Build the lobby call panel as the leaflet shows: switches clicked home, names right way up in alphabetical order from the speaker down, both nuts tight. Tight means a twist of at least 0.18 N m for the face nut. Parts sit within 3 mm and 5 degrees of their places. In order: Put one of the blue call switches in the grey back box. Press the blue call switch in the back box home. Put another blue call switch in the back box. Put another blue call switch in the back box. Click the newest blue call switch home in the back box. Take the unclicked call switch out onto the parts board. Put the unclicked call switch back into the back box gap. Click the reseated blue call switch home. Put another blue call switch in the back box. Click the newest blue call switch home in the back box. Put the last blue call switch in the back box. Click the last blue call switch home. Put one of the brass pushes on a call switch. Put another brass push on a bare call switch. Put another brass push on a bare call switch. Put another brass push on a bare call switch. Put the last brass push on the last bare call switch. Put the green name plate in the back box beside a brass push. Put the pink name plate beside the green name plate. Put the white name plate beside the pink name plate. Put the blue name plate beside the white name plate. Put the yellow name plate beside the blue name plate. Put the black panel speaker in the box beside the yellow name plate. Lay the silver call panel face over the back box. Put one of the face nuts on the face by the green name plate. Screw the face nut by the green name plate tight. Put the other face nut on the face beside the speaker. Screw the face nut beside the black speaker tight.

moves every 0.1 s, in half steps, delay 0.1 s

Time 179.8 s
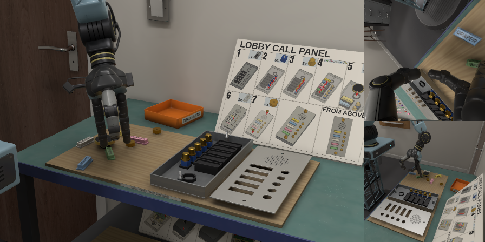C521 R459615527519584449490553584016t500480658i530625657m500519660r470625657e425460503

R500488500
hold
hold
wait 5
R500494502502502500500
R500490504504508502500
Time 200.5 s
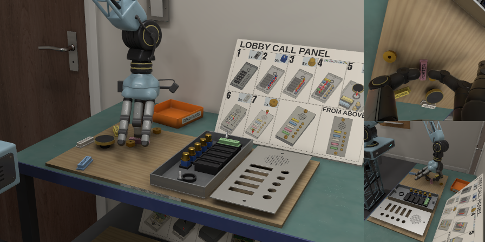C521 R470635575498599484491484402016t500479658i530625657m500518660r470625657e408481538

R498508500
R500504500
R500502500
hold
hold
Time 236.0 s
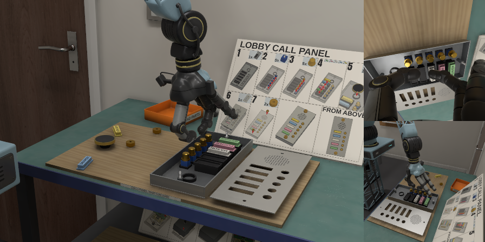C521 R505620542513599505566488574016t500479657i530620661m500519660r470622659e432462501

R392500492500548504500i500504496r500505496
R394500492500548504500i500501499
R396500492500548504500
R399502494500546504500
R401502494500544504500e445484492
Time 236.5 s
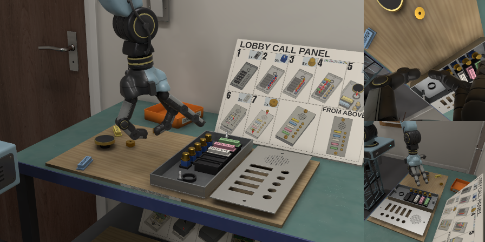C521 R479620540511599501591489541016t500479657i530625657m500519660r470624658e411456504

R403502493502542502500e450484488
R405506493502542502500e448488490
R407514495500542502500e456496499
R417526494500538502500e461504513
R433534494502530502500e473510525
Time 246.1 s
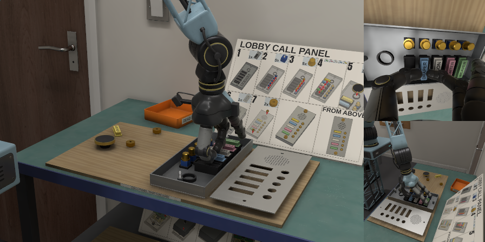C521 R518630534507599514545484588007t500483658i530616664m500514661r470611668e450469494

Rt500499500i500497502m500501500r500499501
Rr500499501
Rt500498500m500501500
Rt500498500m500502500
Rt500496500m500504500
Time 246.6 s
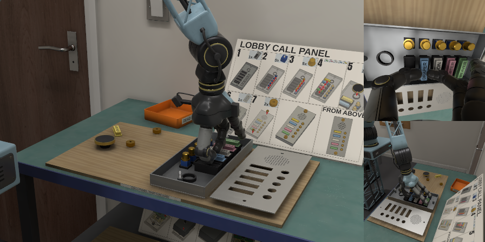C521 R518630534507599514545484588009t500483658i530614666m500515660r470611668e451469494

Rm500504501
Rt500498500i500502499m500504500r500502499
Ri500506495m500501500r500506495
Ri500507495
Ri500505496r500505496
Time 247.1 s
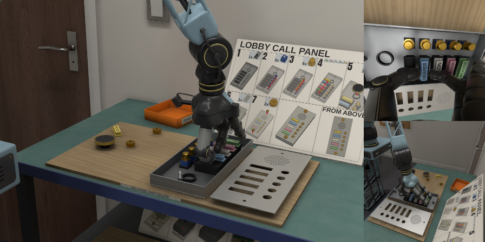C521 R518630534507599514545484588017t500479658i530617664m500519661r470612667e451469494

R500498500r500506496
R500494500i500505496r500513490
R496486502500498500500i500504496r500511491
R487470510500490500500
R476454519500476500500i500503497r500503497
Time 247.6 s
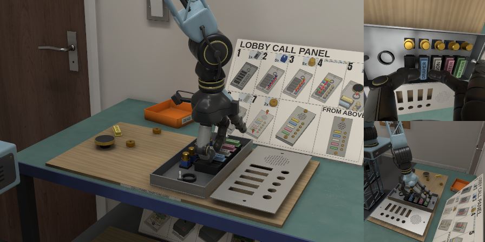C521 R518628535507599514544484588017t500479658i530621660m500519661r470623659e450468493

R458444535498458500500i500505496
R440446551498442500500
R427460563496430500500r500503497
R418476570496420500500i500501499
R412488575496414500500
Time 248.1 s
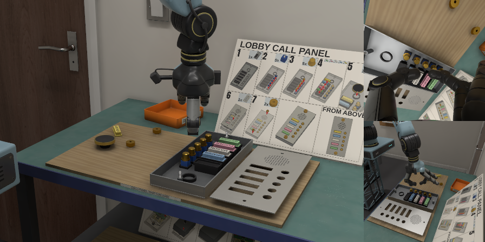C521 R503615548500599514495486599017t500479658i530625657m500519661r470622660e441462490

R410496577498412500500
R409500579498412500500
R408502577498412500500
R408502577498412500500e496516537
R410502577498414500500
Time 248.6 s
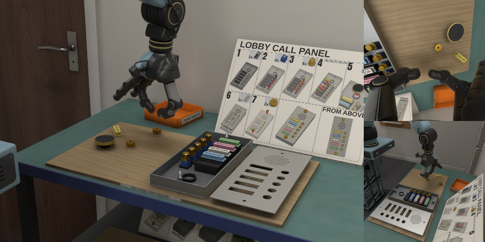C521 R479615569492599507422489562017t500479658i530625657m500519661r470622660e440463495

R414512573498420498500
R421524568500426498500
R430540558502434500500
R441550549502444500500
R452552538500456500500
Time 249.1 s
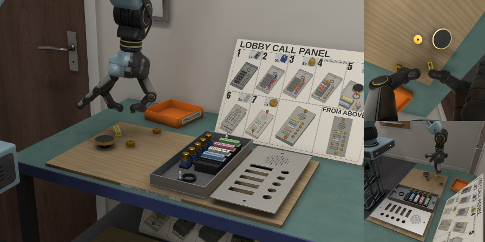C521 R458621588490600499401490496017t500479658i530625657m500519661r470622659e441470507

R465546528500468498500
R478532517502480500500
R491518507502492500500
R498508502502498500500
hold
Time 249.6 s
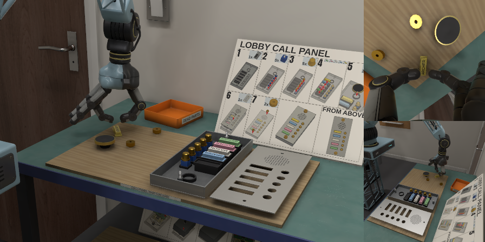C521 R451630593492600497404491474017t500479658i530625657m500519661r470622659e443478516

R500500500
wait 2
R500504500
R498508502
R498514502
R498520502
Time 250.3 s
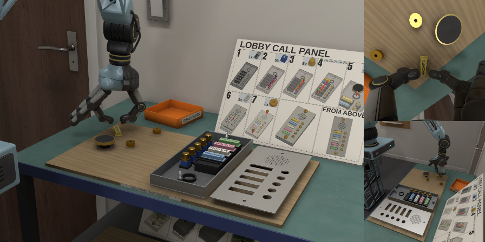C521 R451632594491600498404491474017t500479658i530625657m500519661r470622659e443479517

R498522502
R498518502
R498512500
R500508500
hold
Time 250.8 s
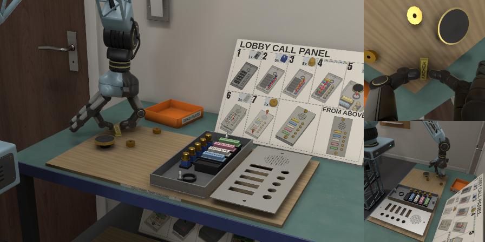C521 R451636594491600498404491474017t500479658i530625657m500519661r470622659e444481519

hold
hold
Rt500503500m500496499r500503497
Rt500505500m500494499
hold
Rt500504500m500495500r500503497
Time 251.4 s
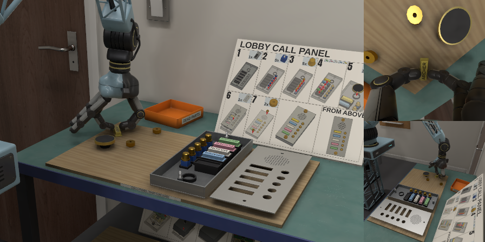C521 R451637594492600498404491474010t500482658i530625657m500515660r470621660e444482519

Rt500499500m500499500
Rt500500499i500497503m500497498r500501499
R500498498i500493506r500498502
R500490498500502500500t500502498i500493506m500496498r500496503
R505476493500506500500t500503499i500493506r500496503
R514460484500516500500i500493505r500496503
R531446470500530502500m500497499r500495504
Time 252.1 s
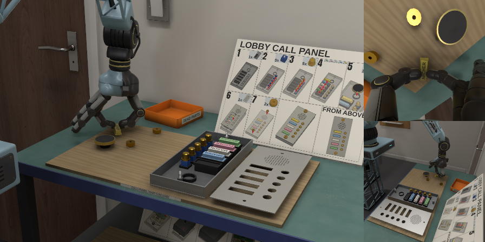C521 R451634594492600498403491476008t500482657i530618663m500513659r470617664e443480518

R545438454500544502500t500502499i500497502r500495504
R560444441502558504500i500496503r500497502
R568458430502570504500t500502499i500495503r500500499
R578476422502576504500
R581490420502580504500
